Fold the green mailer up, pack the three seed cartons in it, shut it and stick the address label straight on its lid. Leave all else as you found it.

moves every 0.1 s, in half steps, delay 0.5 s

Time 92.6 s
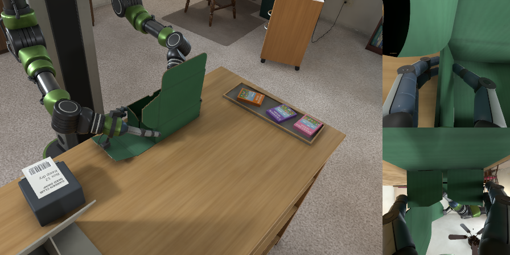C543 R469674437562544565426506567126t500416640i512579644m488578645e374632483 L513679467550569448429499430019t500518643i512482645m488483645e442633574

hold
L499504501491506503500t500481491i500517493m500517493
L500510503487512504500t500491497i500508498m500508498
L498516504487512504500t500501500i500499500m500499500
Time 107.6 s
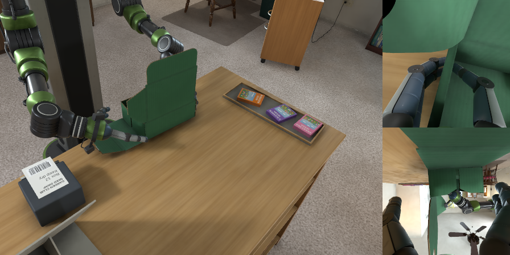C543 R460669427562544565426506567126t500407634i512591635m488592635e374632479 L512681467559567456436506423005t500517644i512496645m488494645e441632575

R438476493468474519500t500513509i500489508m500487509 L500500503500496500500
R406482482458468529500t500513508i500489508m500487508 L501498504500492500500
R383498470458470534500t500512505i500488506m500487505 L501498507499488499500
R377512460464476534500t500512503i500487504m500487503 L501498507499486499500
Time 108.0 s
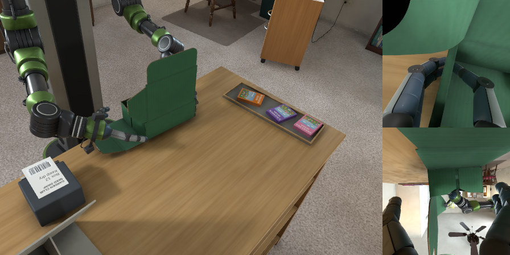C543 R460669427562544565426506567126t500407634i512591635m488592635e374632479 L512680467559567455436505423005t500517644i512496645m488494645e441632575

R380516454471482533500t500510501i500487502m500489501 L501500507500484500500t500490497m500509496
R388514454474484530500t500512500i500488501m500488500 L500500506500486500500
R396514458475484529500t500511500i500488500m500489500 L501498504499488501500
R408520466477482530500t500512500i500488500m500489500
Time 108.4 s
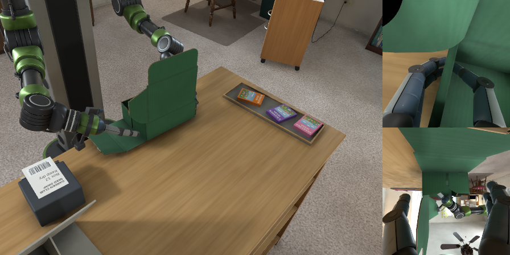C543 R451667426550559564418508557126t500421644i512580643m488578645e374632479 L513681467560568457438505422005t500517644i512496646m488494645e441632575

R416528478475480532500t500511500i500489500m500488500 L500498503
R429542495476476533500t500511500i500488500m500488500
R445550508478474532500t500511500i500488500m500488500
R463540513485478522500t500511500i500488500m500488500
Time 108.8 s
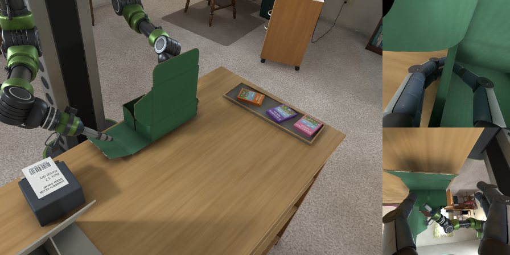C543 R433669419533576557412502547110t500436646i512564647m488562647e373632478 L513681468563567462444506417005t500517644i512496646m488495645e441632576

R480524511491486514500t500511500i500488500m500488500
Rt500512500i500488500m500489500
Rt500502500i500498500m500498500
Rt500507499i500495499m500495499
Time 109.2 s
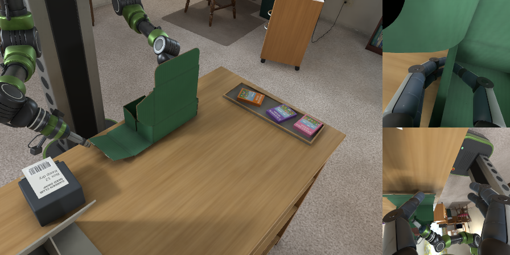C543 R420674415514586549408493538082t500450646i512550647m488548647e373632477 L513680468564567463446505416005t500517644i512496646m488495645e441632576

R499500501t500501500i500499500m500499500
Rt500507499i500495499m500495499
Rt500502500i500497500m500498500 Li500505498m500510495
Rt500505500i500497500m500497500 L500498503
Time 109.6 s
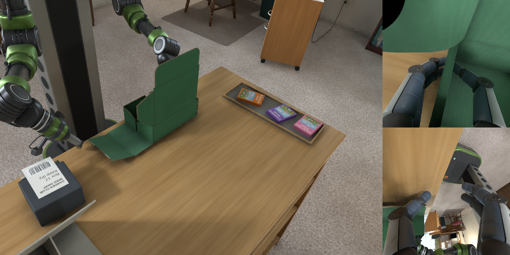C543 R416679416503589545406488531056t500463646i512536647m488535647e373632479 L513681468564567463446505416005t500517644i512496646m488495645e441632576

Rt500499500i500499500m500500501
hold
Rt500498500m500501500
hold
